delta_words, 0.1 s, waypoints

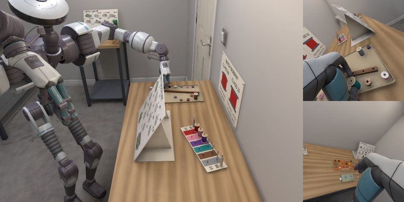R -295 374 576, 0 100 0, 77 0 -64, 119, tips 21 -14 152, 30 130 154, 6 130 155. L 60 814 1500, 2 100 -6, -22 6 97, 18, tips 24 -31 133, 25 -86 135, 9 -54 93. Base. Camera 1643, -2 53 85, 100 4 0

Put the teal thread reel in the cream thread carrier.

R right 0 tipaway 0i500500500m500500500 L right 0 close 3t500497500i501504500m500500500 B500500500
